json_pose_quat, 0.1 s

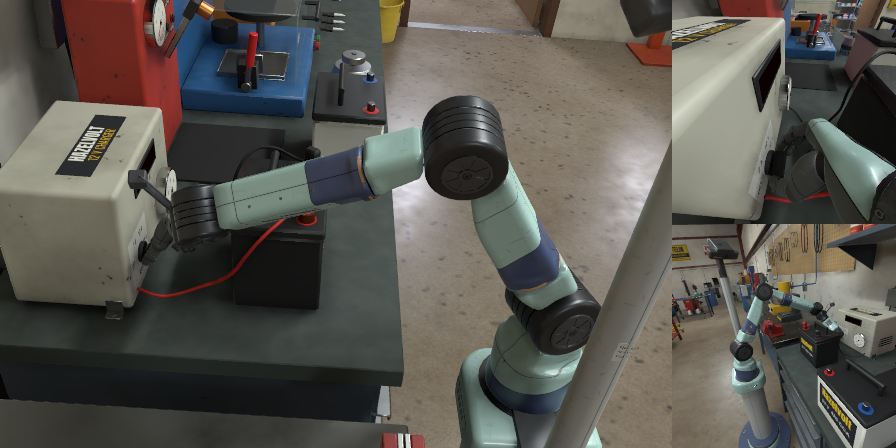R 110 663 85, 2 57 -82, 98 -16 -8, 37, tips 15 21 124, 24 71 125, 7 74 125, -10 41 61, -21 40 55. Camera -771 371 824, 80 -1 -60, 3 -100 6
{"arm": {"position": [0.110, 0.663, 0.085], "rotation": [0.220, -0.734, -0.611, -0.200], "gripper": 0.037, "thumb": [0.015, 0.021, 0.124], "index": [0.024, 0.071, 0.125], "middle": [0.007, 0.074, 0.125], "ring": [-0.010, 0.041, 0.061], "little": [-0.021, 0.040, 0.055]}}

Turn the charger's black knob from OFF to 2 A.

{"arm": {"position": [0.111, 0.663, 0.084], "rotation": [0.279, -0.750, -0.586, -0.125], "gripper": 0.022, "thumb": [0.016, 0.037, 0.121], "index": [0.023, 0.064, 0.124], "middle": [0.005, 0.065, 0.123], "ring": [-0.010, 0.040, 0.059], "little": [-0.021, 0.040, 0.053]}}
